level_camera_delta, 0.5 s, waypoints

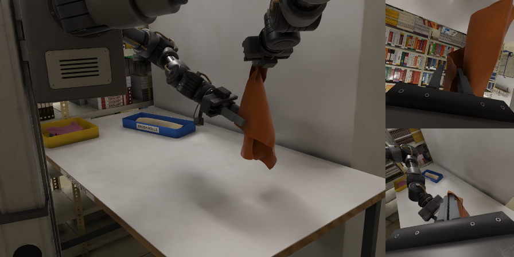R 168 129 1023, -10 44 89, 99 -1 12, 2. L 133 289 1017, 70 37 -61, 66 0 75, 32. Base. Camera 514, -1 29 96, 100 4 0

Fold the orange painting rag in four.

R500500500500500500498 L500499499500500500481 B500500500
